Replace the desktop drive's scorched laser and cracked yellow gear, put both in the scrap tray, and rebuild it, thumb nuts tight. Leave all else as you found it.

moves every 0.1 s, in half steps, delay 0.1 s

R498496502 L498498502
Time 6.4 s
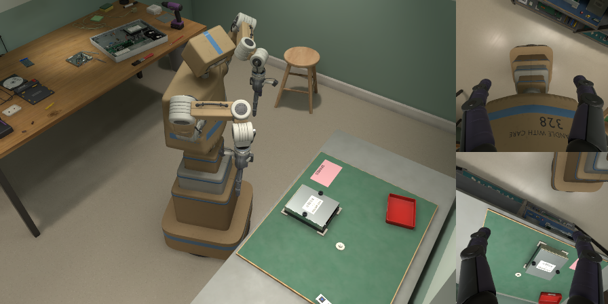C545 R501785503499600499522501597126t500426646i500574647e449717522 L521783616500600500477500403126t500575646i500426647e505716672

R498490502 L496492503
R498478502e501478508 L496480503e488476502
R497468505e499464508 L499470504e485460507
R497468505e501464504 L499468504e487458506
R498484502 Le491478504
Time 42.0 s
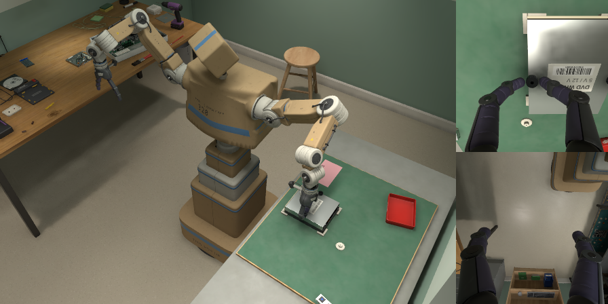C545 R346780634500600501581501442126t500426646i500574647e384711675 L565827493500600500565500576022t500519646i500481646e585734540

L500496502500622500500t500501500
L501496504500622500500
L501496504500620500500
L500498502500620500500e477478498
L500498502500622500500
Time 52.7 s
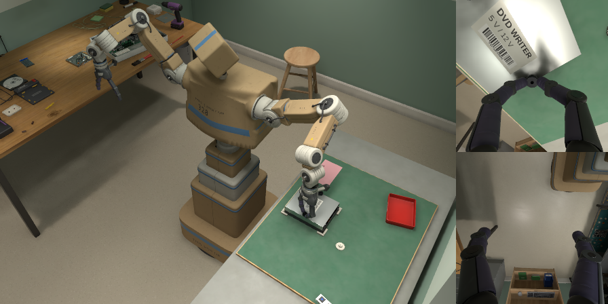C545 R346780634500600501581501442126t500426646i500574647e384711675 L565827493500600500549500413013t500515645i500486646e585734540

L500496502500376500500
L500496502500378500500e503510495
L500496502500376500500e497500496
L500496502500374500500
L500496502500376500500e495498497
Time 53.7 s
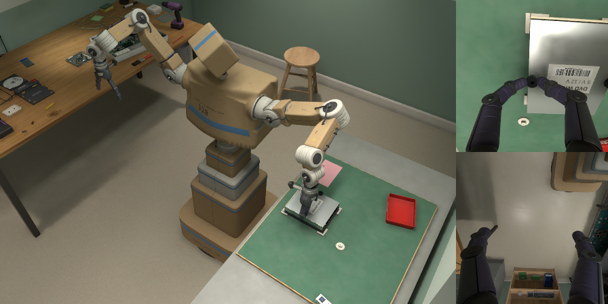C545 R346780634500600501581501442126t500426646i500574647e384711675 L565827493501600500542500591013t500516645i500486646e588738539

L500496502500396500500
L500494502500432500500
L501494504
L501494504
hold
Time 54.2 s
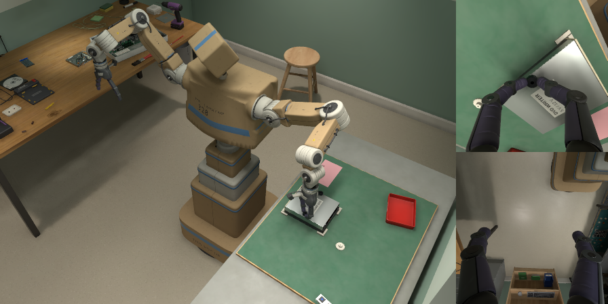C545 R346780634500600501581501442126t500426646i500574647e384711675 L565827493500600500474500597013t500516645i500486646e588739539

hold
hold
L500484502
L500472502
L502472498498508500500
L503480493498520500500
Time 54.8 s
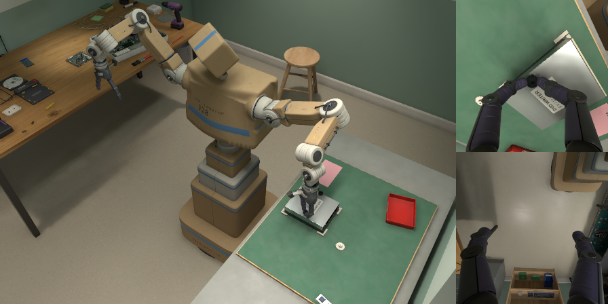C545 R346780634500600501581501442126t500426646i500574647e384711675 L565823493500600500474500597013t500516645i500486646e587737540

L507490482500544500500
L512496474500564500500
L514498467500578500500
L514498467500584500500e466482480
L514496467500586500500e462480478
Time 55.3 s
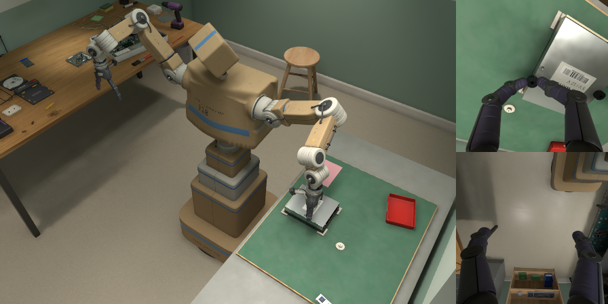C545 R346780634500600501581501442126t500426646i500574647e384711675 L567822487500600500523500597013t500516645i500486646e583734537

L514496467498586500500
L514496465498584500500
L514496465498586500500
L514496465498584500500
L514498467498586500500
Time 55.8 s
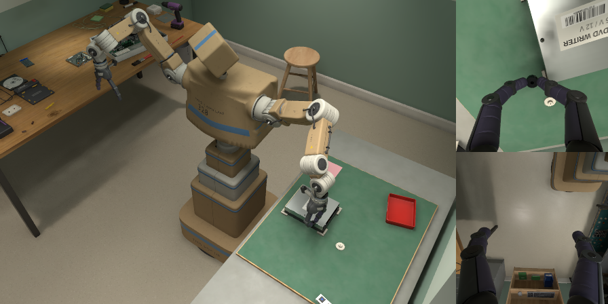C545 R346780634500600501581501442126t500426646i500574647e384711675 L570822477500600501584500555013t500516645i500486646e574731532

L514496467498584500500
L514496465498584500500
L514496465498586498500
L514498467498584498500
L514496467498584500500
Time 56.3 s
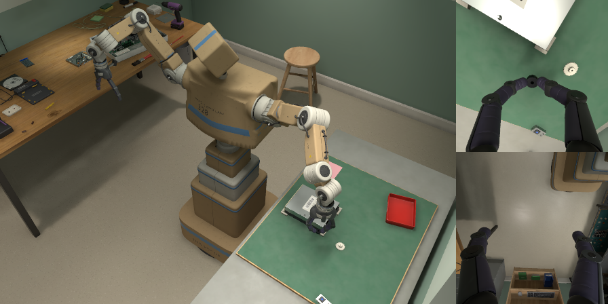C545 R346780634500600501581501442126t500426646i500574647e384711675 L574822469500600500600500491013t500516645i500486646e565732526

L514498467500582500500
L513506471500572500500
L510522478498558500500
L506552489498534500500
L503574495
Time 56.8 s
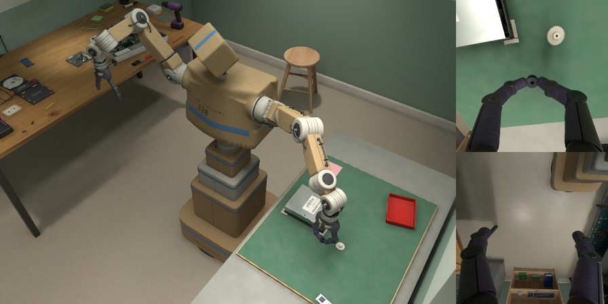C545 R346780634500600501581501442126t500426646i500574647e384711675 L577825460500600501570501429013t500516645i500486646e560739520

L500570502498502500500
L500548502
L500524502
L500508502
L498500502
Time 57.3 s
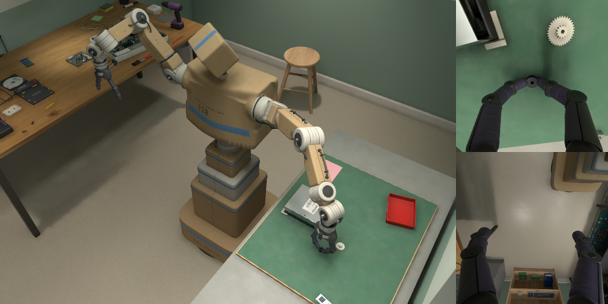C545 R346780634500600501581501442126t500426646i500574647e384711675 L577839460500600500568500427013t500516645i500486646e562747517

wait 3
Lt500495498i500507497
Lt500501500i500501500
Lt500502500i500498500
Lt500504500i500496500
Lt500506500i500493500
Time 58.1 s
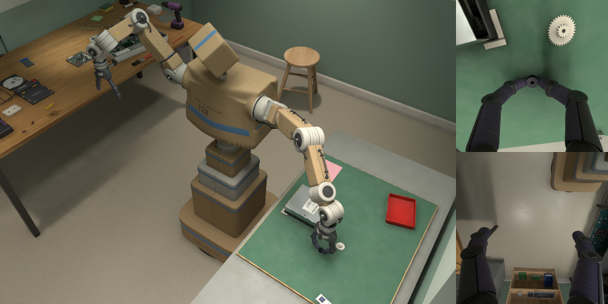C545 R346780634500600501581501442126t500426646i500574647e384711675 L577839460500600500568500427016t500517645i500484646e562747517

Lt500506500i500493500
Lt500503500i500495500
Li500498500
L501482504
L501458504
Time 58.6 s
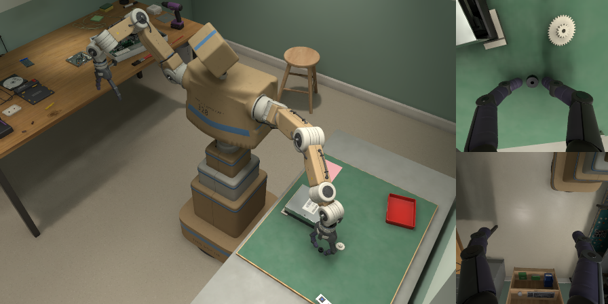C545 R346780634500600501581501442126t500426646i500574647e384711675 L577839460500600500568500427030t500523645i500477646e562747517

L498432502
L498412502
L500420512500512500500
L503444526500530500500
L504474546502556500500
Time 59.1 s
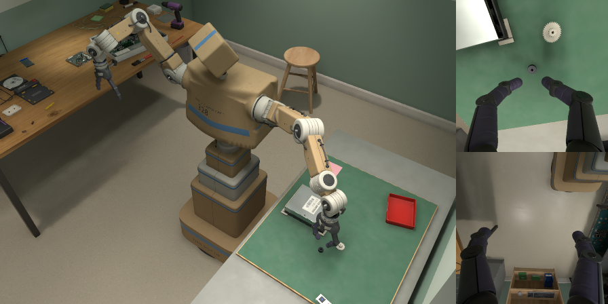C545 R346780634500600501581501442126t500426646i500574647e384711675 L577824460500600499566500425030t500523645i500477646e561738520

L507488564502580498500
L509494574500594498500
L510496579500600500500
L510498581500602502500e503458540
L510498579502602500500e518464546
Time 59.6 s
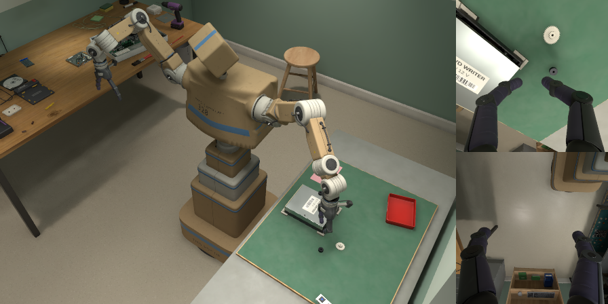C545 R346780634500600501581501442126t500426646i500574647e384711675 L579821475500600499504499400030t500523645i500477646e562725530

L510498579502600500500e533472551
L510496577502600500500e542478555
L510496577502602500500e547484559
L510496577502602500500e552490562
L510498579502602500500e556498563
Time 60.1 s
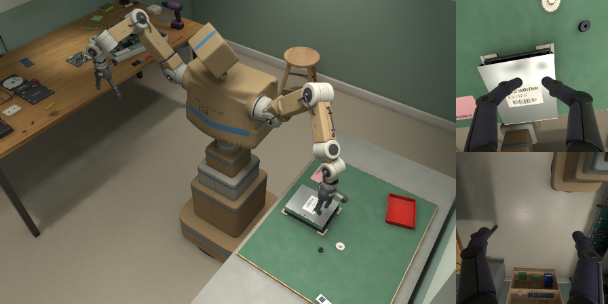C545 R346780634500600501581501442126t500426646i500574647e384711675 L582821495500600499424499435030t500523645i500477646e571717545

L510498581502604500500e561506568
L510498577502600500500e561514568
L509498574502598500500e557522569
L507498562502580500500e547522557
L506496544502556500500e533520539
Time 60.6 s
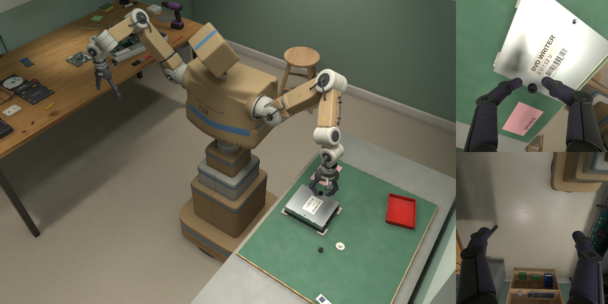C545 R346780634500600501581501442126t500426646i500574647e384711675 L584821515499600499402500517030t500523645i500477646e586719563

L505500526502532500500e524518520
L502506510502514500500e517518503
L501516504e513518492
L500528502
L500530502
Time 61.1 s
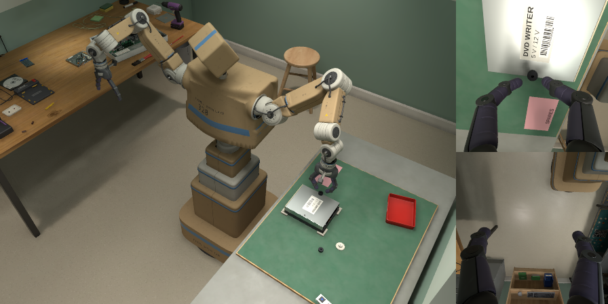C545 R346780634500600501581501442126t500426646i500574647e384711675 L585823521500600500410499544030t500523645i500477646e593724568

L500518500
L500506502
hold
L500498502
hold
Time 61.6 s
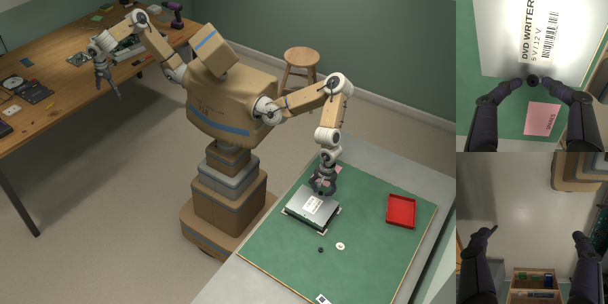C545 R346780634500600501581501442126t500426646i500574647e384711675 L585827521500600501410499543030t500523645i500477646e594726566

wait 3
L500498502
hold
hold
L498500502498498500500t500496500i500504500
L498500502498496500500
L498498502500494500500i500504500
L500496502500488500500t500496500i500504500
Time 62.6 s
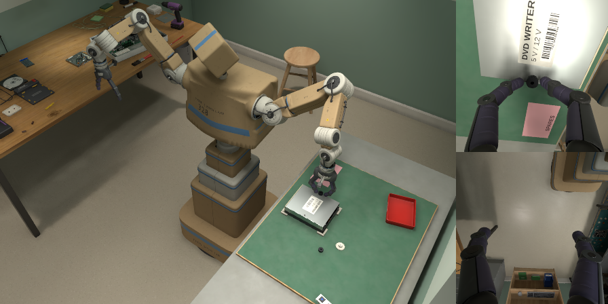C545 R346780634500600501581501442126t500426646i500574647e384711675 L585828521499600500409500542023t500520645i500480646e594727566

L500498502500456500500i500504500
L501498504500422498500t500496500i500504500
L500498502500398498500t500496500i500504500
L500496502500386500500t500501500i500501500
L500498502500380500500t500492497i500513495
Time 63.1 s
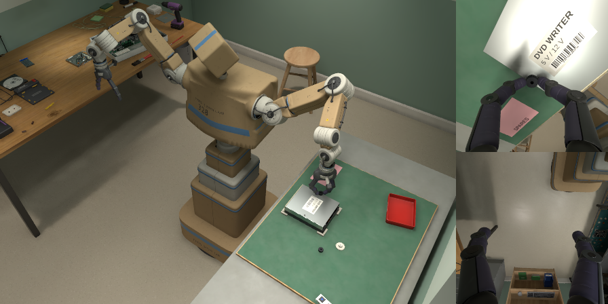C545 R346780634500600501581501442126t500426646i500574647e384711675 L585828521500600500400500495016t500517646i500484647e595728567

L500498502500378500500t500484492i500525487
L500498502500380500500t500477489i500533482
L500496502500382500500
L500496502500380500500
L500496502500378500500
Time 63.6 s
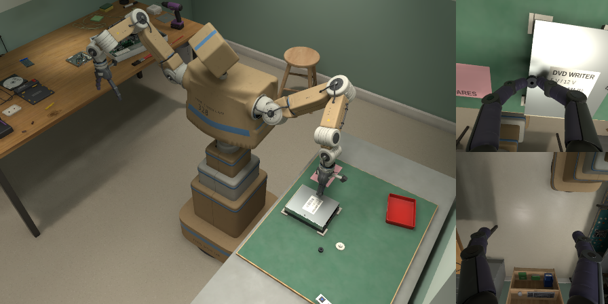C545 R346780634500600501581501442126t500426646i500574647e384711675 L585828521500600500465500406012t500515645i500486646e597731567

L500496502500378500500
L500496502500380500500
L500496502500378500500
L500496502500380500500
L500496500500378500500
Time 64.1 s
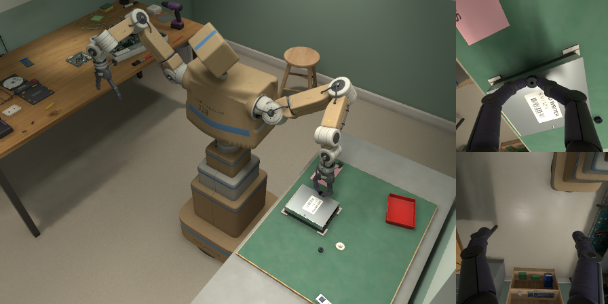C545 R346780634500600501581501442126t500426646i500574647e384711675 L585828521500600500565500424012t500515645i500486646e599733568

L500496500500382500500e509516496
L500496500500380500500
L500496502500380500500
L500496502500378500500
L500496502500378500500
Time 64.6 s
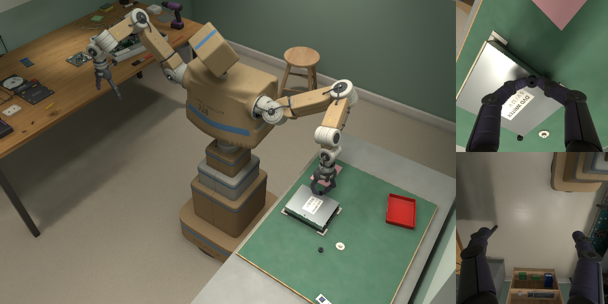C545 R346780634500600501581501442126t500426646i500574647e384711675 L585828521500600500598500519012t500515645i500486646e601736568

L500496500500382500500
L500496500500382500500e495494497
L500496502500380500500
L500496502500378500500
L500496502500380500500
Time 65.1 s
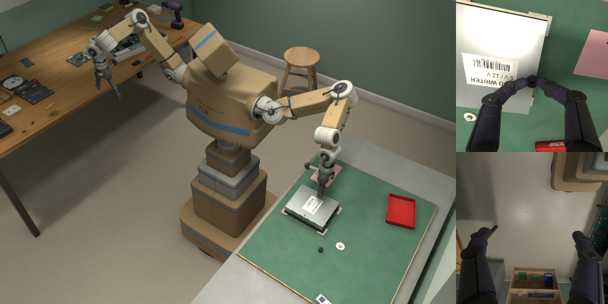C545 R346780634500600501581501442126t500426646i500574647e384711675 L585828521500600500532500595012t500515645i500486646e601737568

L502496502500380500500
L502496502500386500500
L500496502500398500500
L500496502500438500500
hold
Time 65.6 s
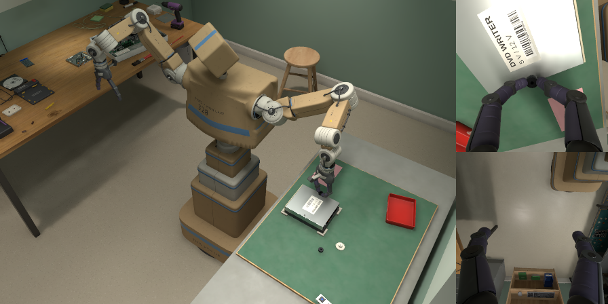C545 R346780634500600501581501442126t500426646i500574647e384711675 L585828521500600501440500580012t500515645i500486646e603739568

hold
hold
Lt500489496i500517493
L500496502500510500500t500501500i500501500
L500498502500544500500t500502500i500498500
L500498502498580500500t500503500i500497500
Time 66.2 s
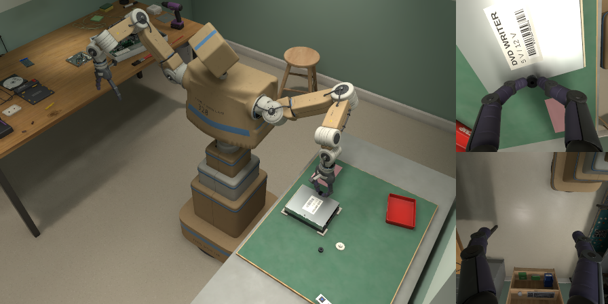C545 R346780634500600501581501442126t500426646i500574647e384711675 L585828521500600501441500581015t500517646i500485646e603739568

L500498502498604500500
L501496504500616500500
L500498502500620500500
L500498502500622500500
L500498502500620500500i500498500
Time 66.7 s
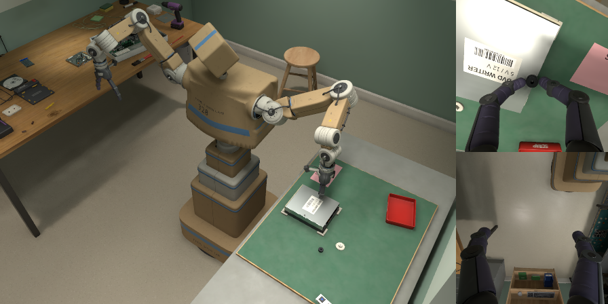C545 R346780634500600501581501442126t500426646i500574647e384711675 L585828521500600500532500595020t500519646i500482646e601737568

L500496502500622500500t500501500
L500496502500622500500i500498500
L500496502500622500500t500502500
L500498502500620500500i500499500
L500498502500620500500
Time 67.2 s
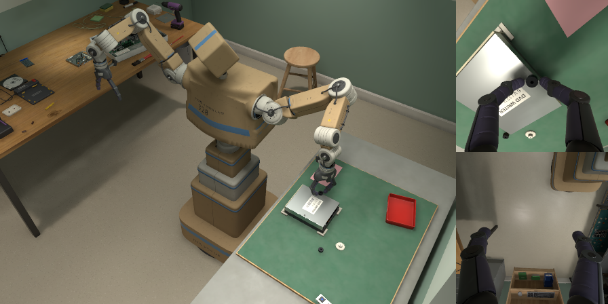C545 R346780634500600501581501442126t500426646i500574647e384711675 L585828521500600500596500527023t500520646i500480646e600734568

L500498502500622500500
L500496502500620500500
L500496502498622500500
L501498504498622500500
L501498504500620500500
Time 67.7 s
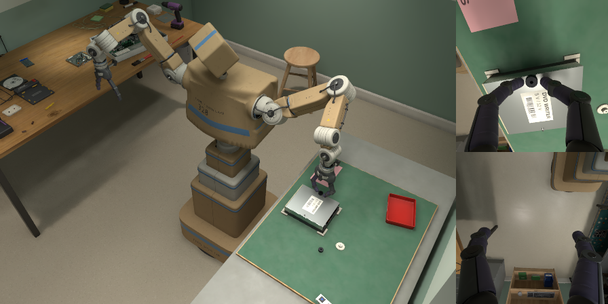C545 R346780634500600501581501442126t500426646i500574647e384711675 L585828521500600500563500422024t500521646i500480646e598731567

L500498502500624500500
L500498500500622500500
L500498502500620500500
L501496504500620500500
L501496504500622500500
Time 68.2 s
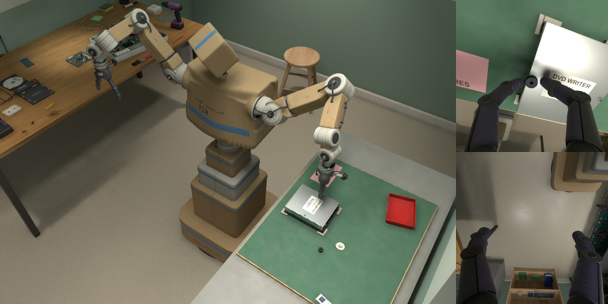C545 R346780634500600501581501442126t500426646i500574647e384711675 L585828521500600500461500408024t500521646i500480646e595728566

L500498502500620500500
L500498502500620502500
L502498502500622502500
L500496502498618500500
L500496502498614500500
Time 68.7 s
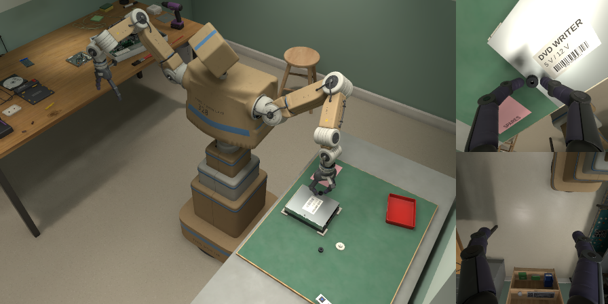C545 R346780634500600501581501442126t500426646i500574647e384711675 L585828521500600501401500490024t500521646i500480646e593725565

L500498502500600500500
L500498502500562500500
L500498502500524500500
hold
hold
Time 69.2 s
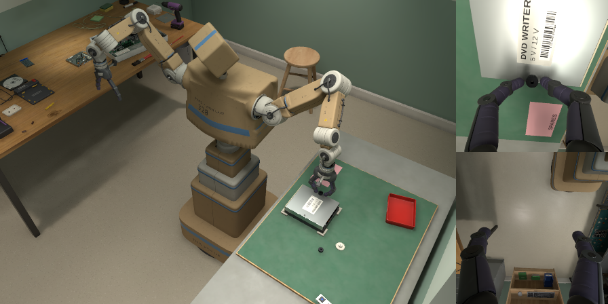C545 R346780634500600501581501442126t500426646i500574647e384711675 L585828521500600500411500546024t500521646i500480646e591723565

L500498502500498500500t500496500i500504500
L500498502500490500500
L500498502500456500500i500504500
L500498502498420500500t500496500i500504500
L500498502498392500500i500504500
L500496502500382500500t500501500i500501500e515516505
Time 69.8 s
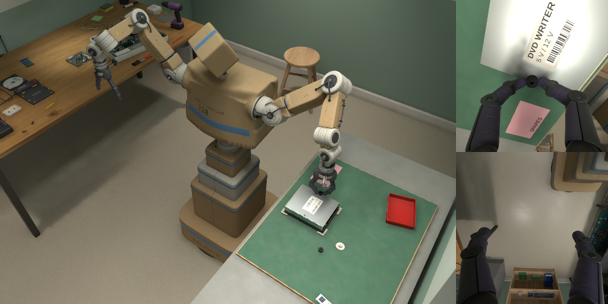C545 R346780634500600501581501442126t500426646i500574647e384711675 L585828521500600500401500510016t500517646i500484647e592724565

L500496502500378500500t500497498i500507497
L500498500500378500500t500492497i500512495
L500498502500378500500t500489496i500516493
L500496502500378500500
L500496502500380500500
